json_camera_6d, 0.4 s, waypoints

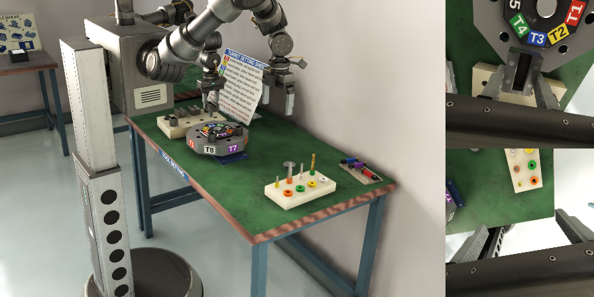R 179 -141 1483, 0 89 45, 54 38 -76, 110. L -53 -196 2012, 0 89 45, -88 22 -43, 45. Base. Camera 889, 0 -89 -45
{"right": {"position": [0.179, -0.141, 1.483], "rotation": [0.843, -0.241, 0.481, 0.538, 0.375, -0.755], "gripper": 0.110}, "left": {"position": [-0.053, -0.196, 2.012], "rotation": [0.479, 0.391, -0.786, -0.878, 0.218, -0.426], "gripper": 0.045}, "base": [0.000, 0.000, 0.000]}

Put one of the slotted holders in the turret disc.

{"right": {"position": [0.178, -0.142, 1.483], "rotation": [0.843, -0.242, 0.480, 0.538, 0.376, -0.755], "gripper": 0.110}, "left": {"position": [0.011, -0.141, 1.871], "rotation": [0.506, 0.380, -0.775, -0.863, 0.228, -0.451], "gripper": 0.035}, "base": [0.000, 0.000, 0.001]}
